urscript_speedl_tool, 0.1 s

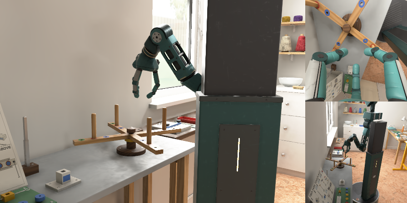R -43 153 1162, -16 99 3, 54 11 -84, 44, tips 0 -31 152, 26 15 153, -26 15 153. Base. Camera 412, 0 16 99, 100 -1 0

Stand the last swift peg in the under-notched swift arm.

halt
